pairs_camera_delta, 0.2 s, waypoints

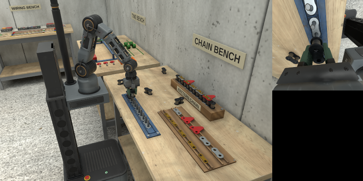R -27 13 1417, 4 88 47, -95 19 -27, 33. Base. Camera 770, -4 -88 -47

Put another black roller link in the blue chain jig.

position x=+1 y=+10 z=+6 rotation rx=-0.2 ry=+0.1 rz=-0.1 grip=-11 | base forward=+1 left=+0 turn_left=+0.0
